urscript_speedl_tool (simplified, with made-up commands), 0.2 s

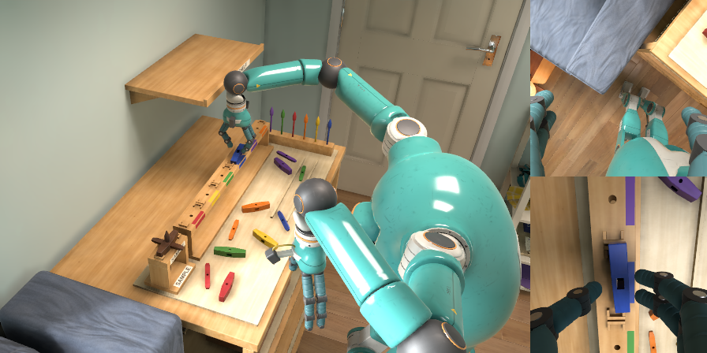R -51 897 1410, 3 99 10, 95 0 -32, 33, tips 0 -26 145, 12 24 147, -12 24 147. L 110 771 683, 0 100 0, -23 0 97, 126, tips 0 75 145, 12 -74 147, -12 -74 147. Base. Camera 1063, 3 59 81, 100 -4 0

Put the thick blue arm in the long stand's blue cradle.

right: speedl(in_tool([0.006, 0.008, 0.006, 0.02, 0.10, -0.07]), a=5)
right: rq_move(185)
right: set_thumb([0.000, 0.000, 0.000])
right: set_index([0.000, 0.000, 0.000])
right: set_middle([0.000, 0.000, 0.000])
left: speedl(in_tool([0.000, 0.000, 0.000, 0.00, 0.00, 0.00]), a=5)
left: rq_move(0)
left: set_thumb([0.000, 0.000, 0.000])
left: set_index([0.000, 0.000, 0.000])
left: set_middle([0.000, 0.000, 0.000])
set_base([0.000, 0.000, 0.00])
